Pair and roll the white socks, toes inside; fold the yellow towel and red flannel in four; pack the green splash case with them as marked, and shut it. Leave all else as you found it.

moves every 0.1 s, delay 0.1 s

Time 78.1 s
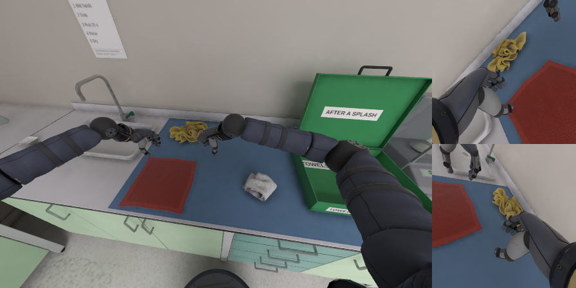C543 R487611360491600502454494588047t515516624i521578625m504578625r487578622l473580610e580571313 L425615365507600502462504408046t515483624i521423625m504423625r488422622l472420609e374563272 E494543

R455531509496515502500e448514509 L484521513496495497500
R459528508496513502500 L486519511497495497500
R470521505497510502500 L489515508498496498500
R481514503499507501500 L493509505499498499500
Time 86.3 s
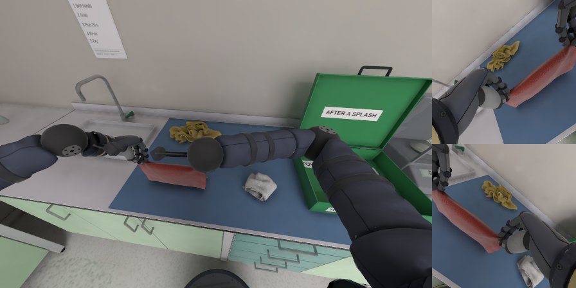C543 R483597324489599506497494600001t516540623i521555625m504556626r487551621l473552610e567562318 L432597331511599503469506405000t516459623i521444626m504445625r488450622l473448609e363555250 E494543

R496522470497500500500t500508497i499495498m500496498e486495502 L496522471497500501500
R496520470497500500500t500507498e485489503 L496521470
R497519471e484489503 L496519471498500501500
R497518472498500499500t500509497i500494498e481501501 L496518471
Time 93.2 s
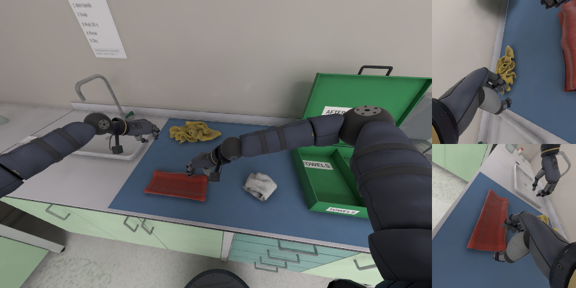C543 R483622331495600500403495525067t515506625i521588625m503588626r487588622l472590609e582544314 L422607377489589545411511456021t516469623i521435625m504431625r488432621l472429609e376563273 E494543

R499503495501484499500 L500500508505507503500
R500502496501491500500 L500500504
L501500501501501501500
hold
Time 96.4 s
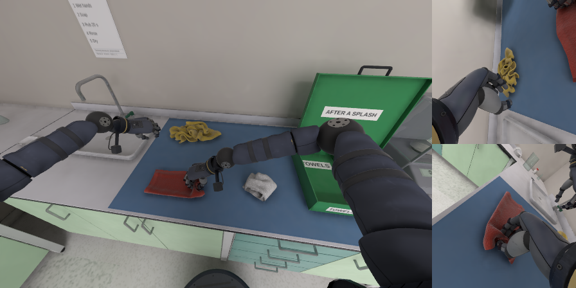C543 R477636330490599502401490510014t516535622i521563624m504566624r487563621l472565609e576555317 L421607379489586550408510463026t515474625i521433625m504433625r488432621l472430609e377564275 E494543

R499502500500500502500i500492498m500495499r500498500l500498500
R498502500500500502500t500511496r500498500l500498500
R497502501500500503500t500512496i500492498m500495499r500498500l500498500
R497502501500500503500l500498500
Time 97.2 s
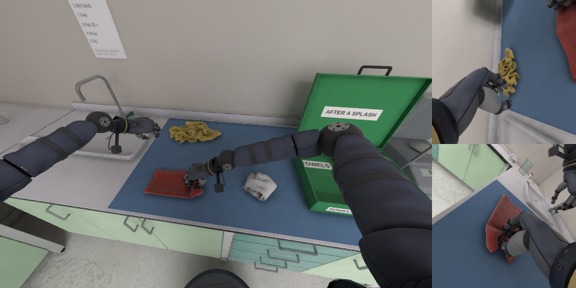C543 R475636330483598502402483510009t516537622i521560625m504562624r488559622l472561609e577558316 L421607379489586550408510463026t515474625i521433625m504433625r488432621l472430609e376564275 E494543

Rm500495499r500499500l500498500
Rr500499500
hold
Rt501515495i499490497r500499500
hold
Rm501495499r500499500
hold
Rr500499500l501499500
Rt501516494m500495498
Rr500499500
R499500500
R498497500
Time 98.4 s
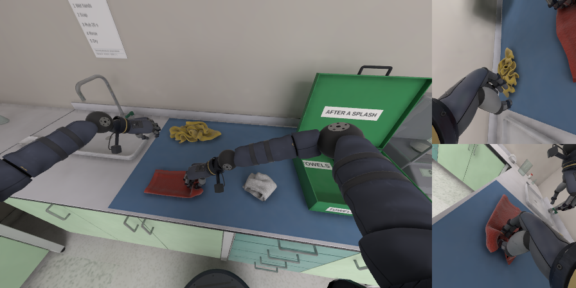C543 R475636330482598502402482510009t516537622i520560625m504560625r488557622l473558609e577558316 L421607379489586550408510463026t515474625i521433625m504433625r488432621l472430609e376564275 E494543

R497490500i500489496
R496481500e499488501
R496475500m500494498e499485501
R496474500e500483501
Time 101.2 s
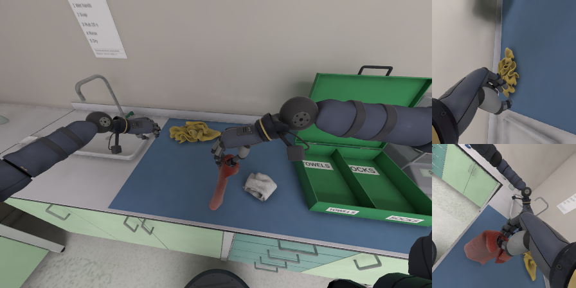C543 R508579314476597502404476510008t516537622i521561625m504561626r487556622l473557609e618538288 L421607379489586549408510463026t515474625i521433625m504433625r488432621l472430609e377564275 E494543

R503514496
R494520500e496502506
R486523501e490500513
R480523502e484500519
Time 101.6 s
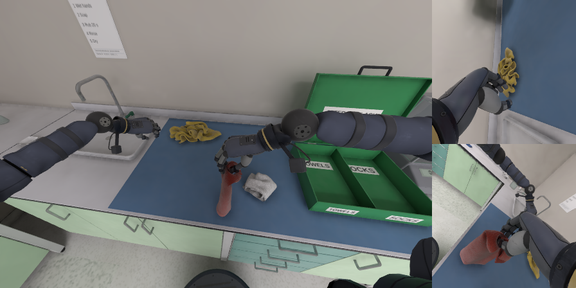C543 R507586313476597502403476510008t516537622i521561625m504561626r487556622l473557609e618539288 L421607379489586550408510463026t515474625i521433625m504433625r488432621l472430609e377564275 E494543

R475524502e477501524
R471525503e475502526
R469525504e470503527
R468526503e469505526
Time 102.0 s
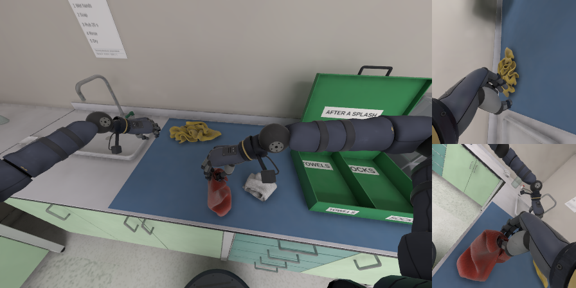C543 R496597314476597502403476510008t517537622i521561625m504561626r487556622l473557609e609540298 L421607379489586550408510463026t515474625i521433625m504433625r488432621l472430609e377564275 E494543

R467526503e466508525
R466526503
R466525504
R466524504
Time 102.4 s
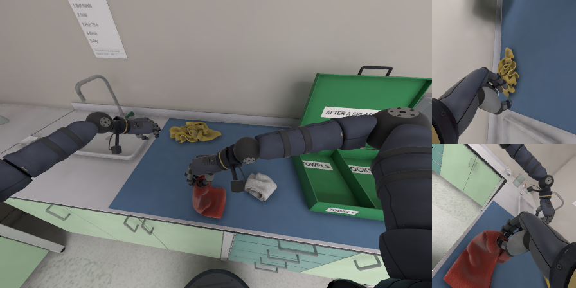C543 R481608316476597502403476510008t517537622i521561625m504561626r487556622l473557609e594544309 L421607379489586550408510463026t515474625i521433625m504433625r488432621l472430609e377564275 E494543

R468524503
R471523503
R476520503
R483515502
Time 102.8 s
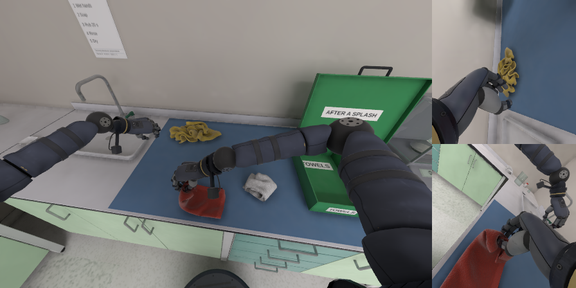C543 R466620317476597502403476510008t517537622i521561625m504561626r487556622l473557609e577556316 L421607379489586549408510463026t515474625i521433625m504433625r488432621l472430609e377564275 E494543

R490510501
R495504500
hold
hold
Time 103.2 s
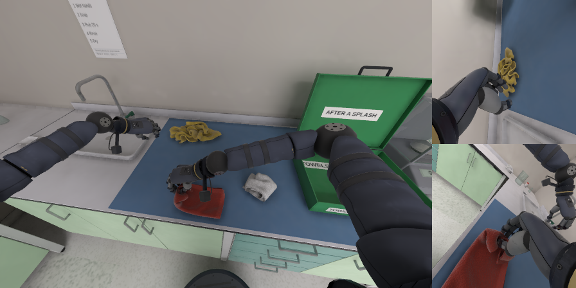C543 R463622318476597502403476510008t517537622i521561625m504561626r487556622l473557609e574559316 L421607379489586550408510463026t515474625i521433625m504433625r488432621l472430609e377564275 E494543

R501500500
hold
R502499500
R506495499
R512491497500500499500
R520488496500500498500
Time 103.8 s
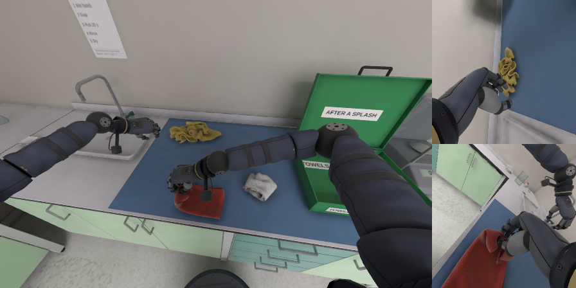C543 R464622317476597502403476510008t517537622i521561625m504561626r487556622l473557609e576558316 L421607379489586549408510463026t515474625i521433625m504433625r488432621l472430609e377564275 E494543

R528490496e525483493
R533497496500500501500
R535504496
R535510496500500501500
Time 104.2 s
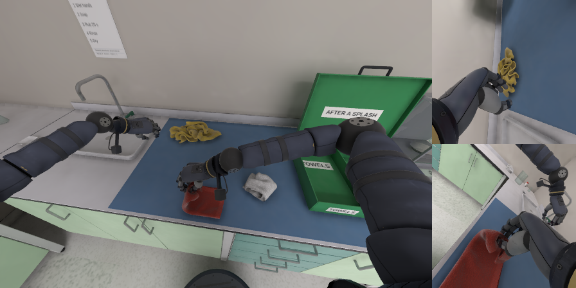C543 R475618316477597502403477510008t516537622i521561625m504561626r487556622l473557609e586553313 L422607379490586549408510463026t515474625i521433625m504433625r488432621l472430609e377564275 E494543

R532513496
R527515497500500499500
R521516498500500497500
R516515498499500496500
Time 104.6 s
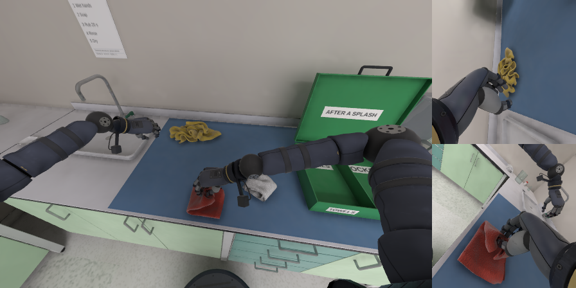C543 R489623314477597503403476510008t516537622i521561625m504561626r487556622l473557609e598554307 L421607379489586550408510463026t515474625i521433625m504433625r488432621l472430609e377564275 E494543

R511512498499499496500
R507508499499500496500
R504504500
R502502500500500499500
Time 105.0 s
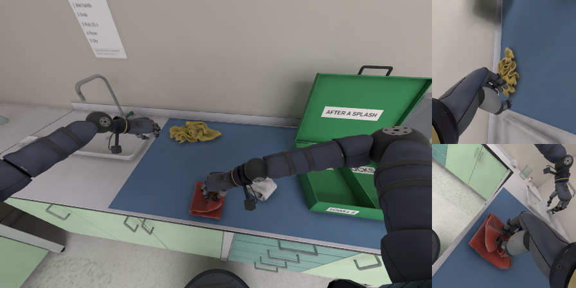C543 R495628314482598502402482510008t517537623i521560625m504561625r487556622l473557609e600553305 L421607379489586549408510463026t515474625i521433625m504433625r488432621l472430609e377564275 E494543

hold
hold
Rt501514495i500490497m501495498r500501500l499501500
Rt500503499i500499499m501502499r500507500l499508501
Rt499488501i500509500m500510500r500511500l499515501
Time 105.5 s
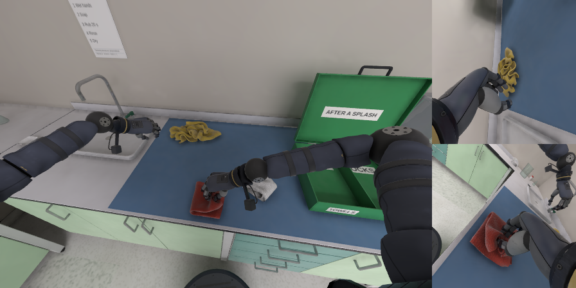C543 R495629314483599502402483510010t517537623i521561625m504562625r487558622l472559610e600553305 L421607379489586549408510463026t515474625i521433625m504433625r488432621l472430609e377564275 E494543

Rt498483502i500513500m500513500r500514499l500516500
Rt498482501i500513500m500511500l502509499
Rt499490501i500507500m500505500r500509500l501506499
Rt500497500i500502500
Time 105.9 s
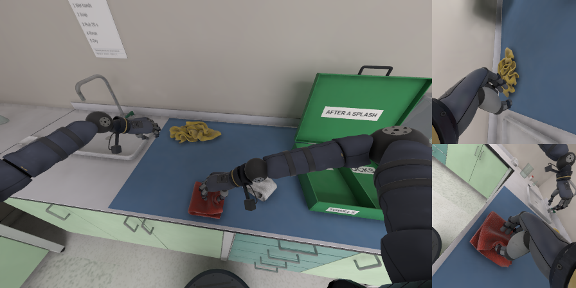C543 R495629314483599502402483510040t515520624i521574625m504574625r487571621l473574609e600553306 L421607379489586550408510463026t515474625i521433625m504433625r488432621l472430609e377564275 E494543

Ri500499500
R500498500l500502500
R501496500
R502491499t500499500i500502500m500502500r500502500l500502500e501490500
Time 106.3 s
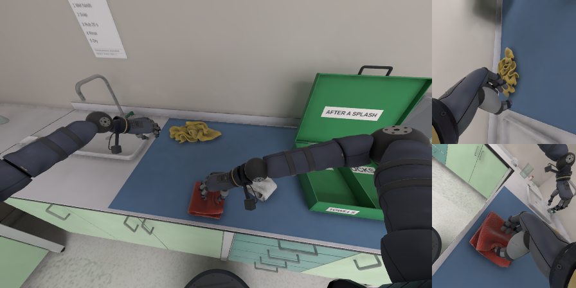C543 R495628314483599502402483510041t515519624i521574625m504575625r487575622l473577609e600553306 L421607379489586549408510463026t515474625i521433625m504433625r488432621l472430609e377564275 E494543

R503486499
R503482500t500497500i500503500m500503500r500503500l500503500
R503481499
R503484499i500502500r500502500l500502500
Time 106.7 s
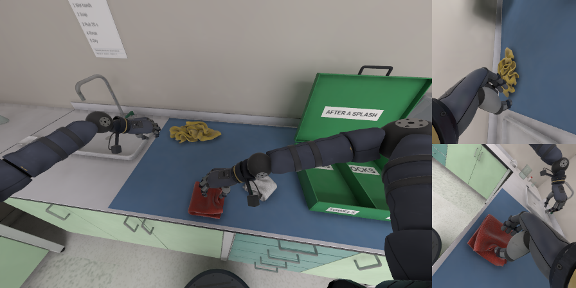C543 R497622314483599502402483510045t515517624i521577625m504577625r487577622l473579609e601548305 L421607379489586549408510463026t515474625i521433625m504433625r488432621l472430609e377564275 E494543

R502489500
R501493500
hold
hold
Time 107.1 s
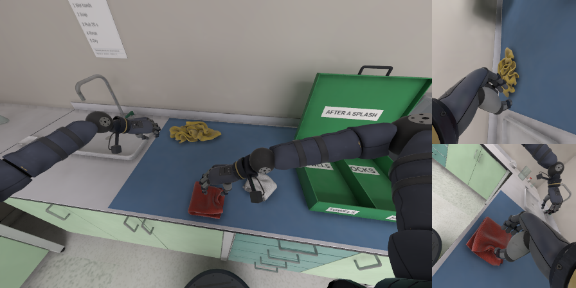C543 R497617313483599502402483510047t515516624i521578625m504578625r487579622l472581609e602544303 L421607379489586550408510463026t515474625i521433625m504433625r488432621l472430609e377564275 E494543

hold
R502497506500503501500 L502501501
R504494515501506502500i500499500r500499500 L504501504
R508490526501511503500 L506502507
R511486536501515504500t500501500l500499500 L508503509
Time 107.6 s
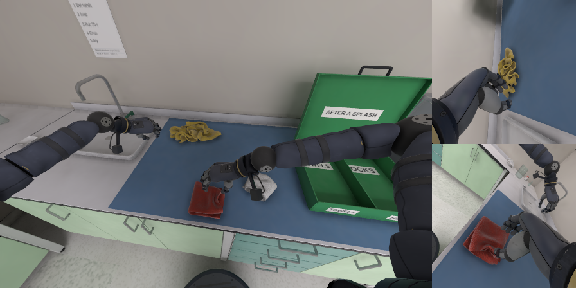C543 R498616317482598503403481515047t515516624i521578625m504578625r487579622l472581609e604544303 L422607380490586549408510463026t515474625i521433625m504433625r488432621l472430609e378564276 E494543

R512484541501517504500m500499500 L510504510
R511484542502518505500 L510504510
R510489546504518506500i500499500 L511505510501501500500
R509495550505519506500e503516499 L512506508502502500500
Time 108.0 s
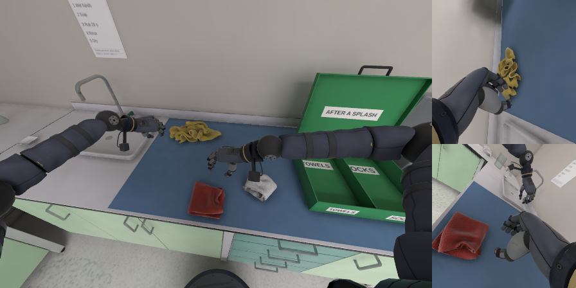C543 R503609336476596511412473540046t515516624i521577625m504577625r487578622l472580609e609548298 L427609385490586550408510463026t515474625i521433625m504433625r488432621l472430609e382566281 E494543

R507502554506519506500 L514507507503504501500
R505507558508519507500 L514508506504505501500
R505510559508520507500 L514508506504505501500
R505511560509520507500 L515507506504505501500
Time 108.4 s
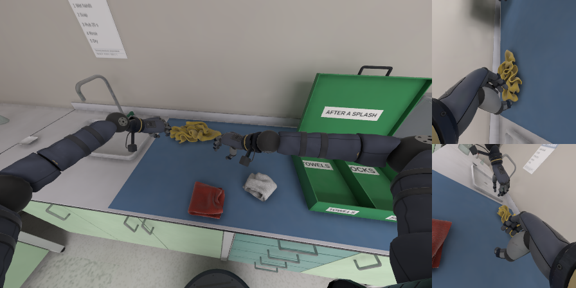C543 R506610358472593525428463558046t515517624i521577625m504577625r487578622l472580609e608557299 L432612388492584553406511468026t515474625i521433625m504433625r488432621l472430609e385568283 E494543

R504511560509520507500 L516508505503506501500
R504511559509520507500 L515509505503505501500
R503510558509520507500e467541506 L514507505504505501500e508504506
R502510554508519506500e463536506 L513507504504505501500
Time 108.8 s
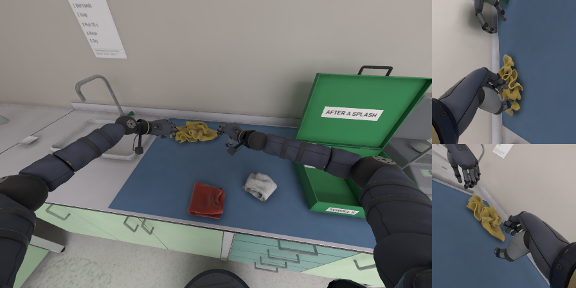C543 R508614385473586544452448571045t515517624i521577625m504577625r487578622l472580609e599576301 L439615390495581558403510476026t515474625i521433625m504433625r488432621l472430609e389572286 E494543

R501508541507514505500e467527505 L510505503503504500500
R500506526505509503500e476519502 L506504502
R500502512 L503501501501501500500
hold
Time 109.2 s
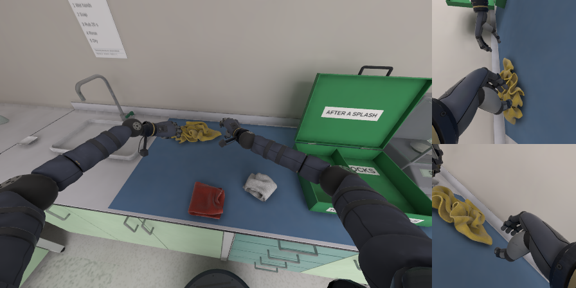C543 R510617404478579557472439574045t515517624i521577625m504577625r487578622l472580609e586587303 L443618392498579562402511482026t515474625i521433625m504433625r488432621l472430609e392573287 E494543

hold
hold
R499500500500501500500
hold
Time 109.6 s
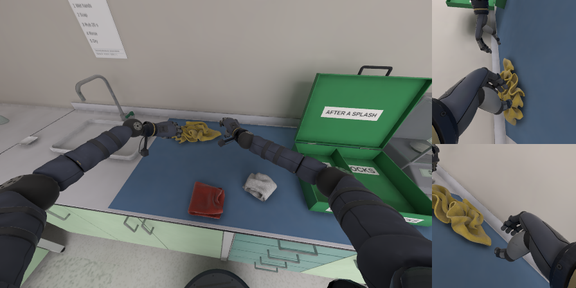C543 R509617405479579558473438574045t515517624i521577625m504577625r487578622l472580609e585588304 L444618392498578562402511483026t515474625i521433625m504433625r488432621l472430609e392574288 E494543

R498502503 L502502501
R495507508 L506506503
R491515516 L511513507
R487523523 L515520511
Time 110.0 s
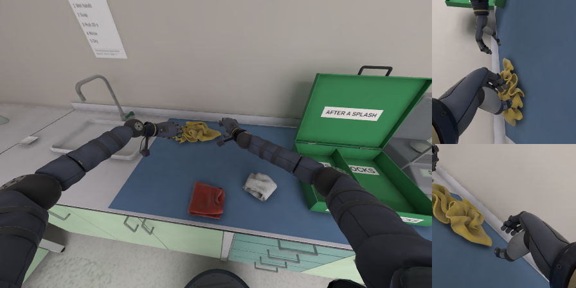C543 R508619407479579558473438574045t515517624i521577625m504577625r487578622l472580609e582589305 L445619393498578562402511483026t515474625i521433625m504433625r488432621l472430609e393574288 E494543

R487525524 L513523513
R490521518 L509522514
R494514512 L504518513
R497510507 L502515511
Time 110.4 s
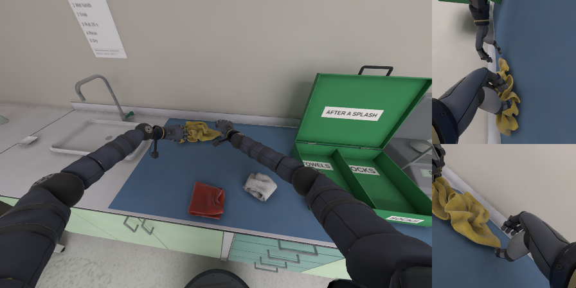C543 R503629416479579558473439574045t515517624i521577625m504577625r487578622l472580609e568592307 L450628398498578562402511483026t515474625i521433625m504433625r488432621l472430609e403579292 E494543

R499507504 L500511509
R499505502 L500508505
R499502502t500503500i500499500m500499500r500498500l500498500 L500504503t500499500i500501500m500501500r500501500l500501500
R500502501t501507499i500496499m500498499
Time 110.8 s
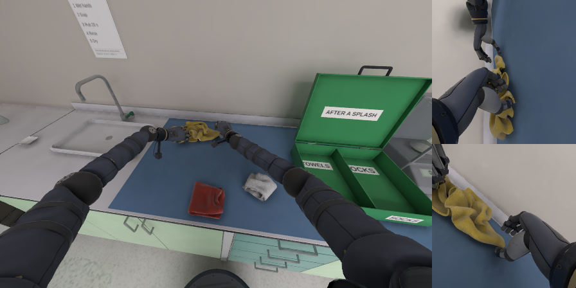C543 R502632418479579558473439574045t514517624i521577625m504577625r487578622l472580609e562593307 L450634402498578562402511483026t515474625i521433625m504433625r488432621l472430609e411582296 E494543

R500502501t501512498i500493499m500496499r500496500l500496500 Lt500496499r500505500l500505500
R500502501t502519496i500490499m500494499 Lt501488497i500505499m500502500
R499501501t501513497r500494500l500494500 Lt501481494i499509498m500504499l501504500
R499501501t499493502i500503501m500500501l500496500 Lt502482494i499510497m500505499r500502500
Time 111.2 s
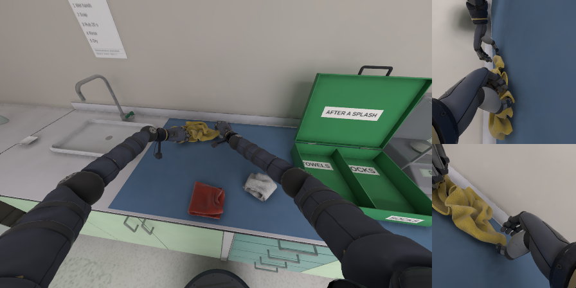C543 R502633419479579558473439574022t516533622i521568624m504572624r487574622l472576609e561593307 L450634403498578562402511483015t516466623i521436625m504434625r488437621l472435609e411582295 E494543

R500501501t499497502i500500501m500499501r500494500l500494500 Lt501488496i500507498m500504499r500502500l500502500
R500502501t500507499i500495499m500497500r500495500 Li500506498m500503499r500503500l500502500
Rt502518495i499489498m500494499l500496500 Lt501491497i500507498m500502499l500503500
R499502501t500497501i500499500m500497500r500498500 Lm500502500r500502500
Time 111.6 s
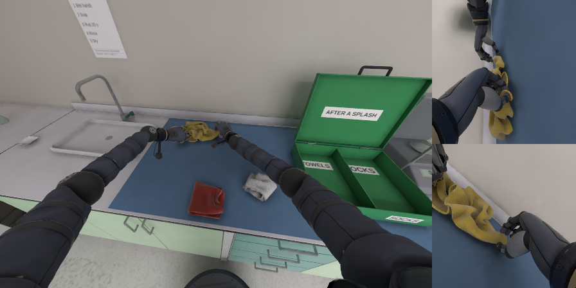C543 R502634419479579558473439574022t515532623i521567625m504570625r487567622l472570609e560594307 L450634403498578562402511483003t516457621i521440624m504439624r488439621l472437609e411582296 E494543

R500502501t499494503i500500502m500496501r500496500l500496500 Lt501491497i500508498m500502500r500502500l500502500
R500502501i500500502m500496501 Li500509498m500502500
Rt499500501i500497500m500495500r500495500l500495500 Lt501490496m500502499r500502500l500502500
R499502501t500502501i500495500m500494500 Li499510497m500503500
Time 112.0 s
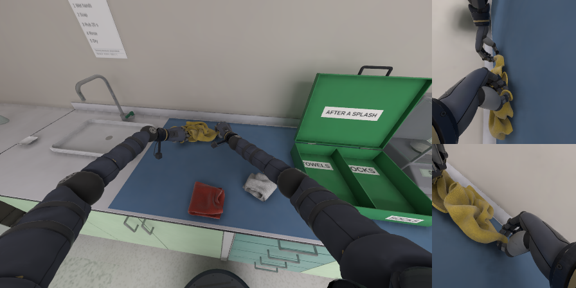C543 R502634420479579558473439574017t515532624i521564626m504565626r487563622l472565609e558594307 L450634403498578562402511483002t516457621i521439625m504441624r488441621l472439609e411582296 E494543

Rt501506498i500495498m500498499r500495500l500495500 Lt501489496r500502500l500502500
Rt502514495i500491497m500496498r500495500l500495500 Li499510497
R500502500t502521492i499488496m500495498r500495500l500495500 Lt501488495m500503499l500501500
R500501500 Lt501488495i500512496r500502500l500501500
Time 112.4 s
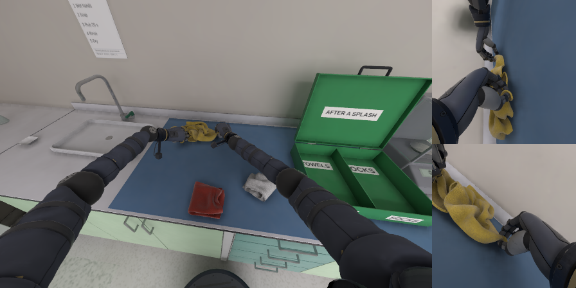C543 R502635420479579558473439574007t515538623i521558624m504560624r487558622l472560609e557594307 L450634403498578562402511483001t516457621i521440625m504442624r488443621l472442609e411582296 E494543

Rt502516494 Ll500501500
Rm500497499 Ll500501500
Rt502516494i500489497m500496499r500499500l501499500 Lt501487495
hold
Rt502517493r500499500
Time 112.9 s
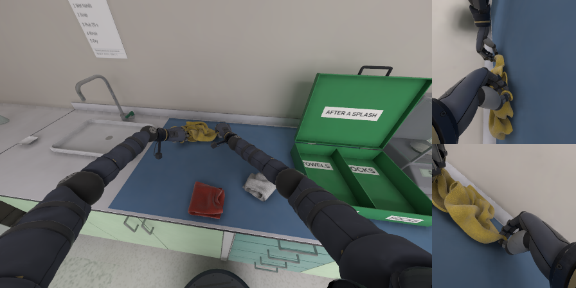C543 R502635420479579558473438574003t515539623i521558625m504558625r487554622l473556609e557594307 L450634403498578562402511483001t517456622i522440625m504442624r488445621l472443609e411582296 E494543

Rt502518493i500488496m501496498r500498500l500498500 Lm500503499l500501500
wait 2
R501496498m500495498 L498496498m501504499
R502491494 L496491496
R504483489 L493484492
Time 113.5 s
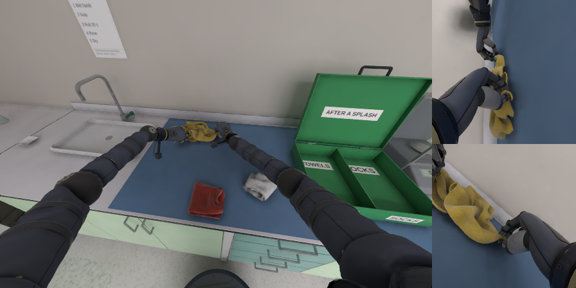C543 R502634419479579558473439574003t516540623i522557625m504557625r487552622l473554609e558594307 L450633402498578562402511483000t517456622i522440625m504443624r488445621l472444609e410582295 E494543

R505477484t502519492 L492478489i499513496r500501500
R506475482e535489500 L490474488t501487494e475484492
R506476482 L491475489
R504481487 L493482492t501486494l500501500
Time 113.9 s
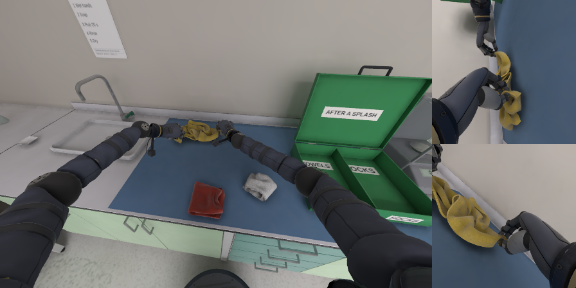C543 R504624413479579558473438574003t516540623i522557625m504557625r487552622l473554609e571591307 L446623398498578562402511483000t517457622i522440626m504443624r488446621l472444609e401577292 E494543

R502489492i498488495 L495489495
R501495497 L497495498
Lm500504498r500501500
R500499500
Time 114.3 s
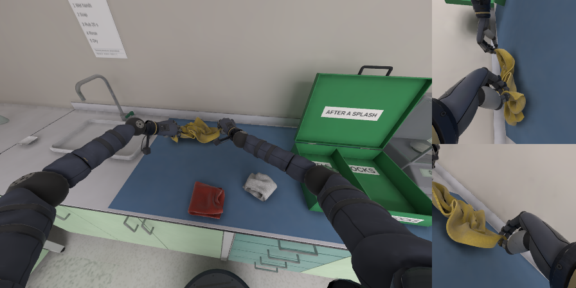C543 R505620409479579558473439574003t515540623i521557625m504557625r487552622l473554609e578589306 L444619396498578562402511483000t517457622i522440626m504443625r488446621l472445609e396574290 E494543

hold
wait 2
R501494498 L497494499500501502500
R503488495498500501500 L493487497499503504500
R507479490496501502500 L488477495499506507500
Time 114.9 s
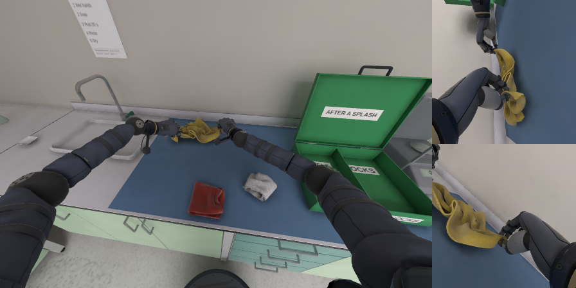C543 R506618409479579558473439574003t515540623i521557625m504557625r487552622l473554609e580587306 L443617395497578562402509484000t517457622i522440626m504443624r488447621l472445609e395572290 E494543

R510472485495502502500 L483470493499508509500
R511466483494502502500 L480465492499509511500
R511465483494502503500e522475500 L479463492499510511500
R511465483494502503500e521475499 L478462492499511511500
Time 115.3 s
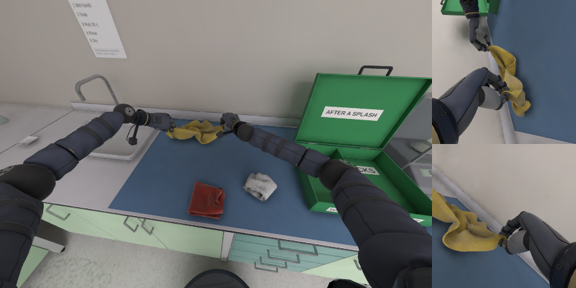C543 R509608404478582553477443579003t515540623i521557625m504557625r487552622l473554609e587581306 L437606393494579562400497494000t517457622i522440626m504443624r488447621l472445609e392566290 E494543

R511465484494502502500e518476499 L478463492499511512500
R512464487494501501500 L481463492499512513500
R513463490495501501500 L483462493500514513500
R513463493496501500500 L486462493501516513500
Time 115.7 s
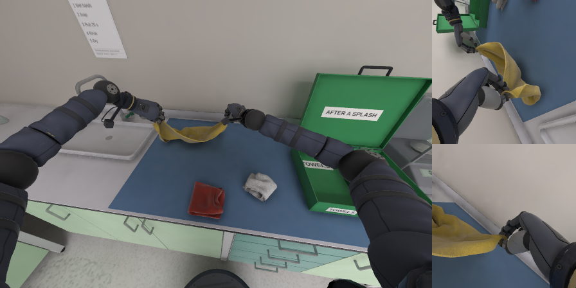C543 R514593397477586546481449584003t515539623i521557625m504557624r487552622l473554609e595571306 L427590390490578562403479512000t517457622i522440626m504443624r488447621l472445609e391555290 E494543

R514464495496500499500 L487462493501517513500e506473503
R514463495496500499500 L487462493501518513500e508471504
R513463495496500500500 L486463493501518514500
R513465496496500500500 L488464493501517513500
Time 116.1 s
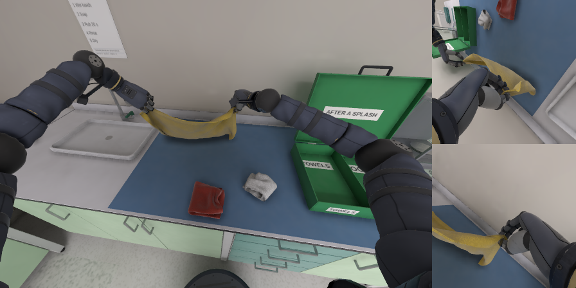C543 R520577394477588541481455587003t515539623i520557625m504557624r487552622l473554609e600561305 L421573387492575566415460535000t518457622i522441626m504443624r488447621l472445609e393544292 E494543

R513468497497500499500e504479499 L489467494501515512500
R509476497498500499500 L492476496501511509500
R506485498 L494485497501507506500
R502493499499500500500 L497493498
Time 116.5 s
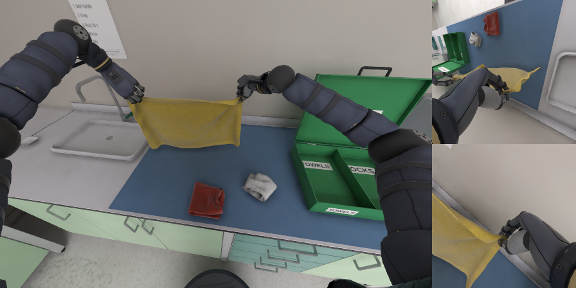C543 R525564392478590537481459589003t515539623i520557625m504557624r487552622l473554609e602554304 L416560384495572569433446552000t518457622i522441626m504443624r488447621l472445609e397535293 E494543

L499498500500501501500
R500500500
hold
hold
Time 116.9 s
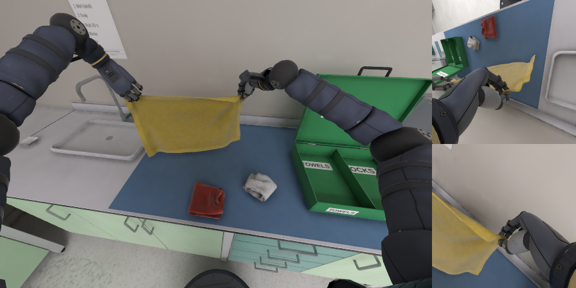C543 R526562392478591536481459589003t515539623i520557625m504557624r487552622l473554609e602553304 L416558384495572569437444554000t518457622i522441626m504443624r488447621l472445609e398534293 E494543

L500499499
L500499499
hold
hold
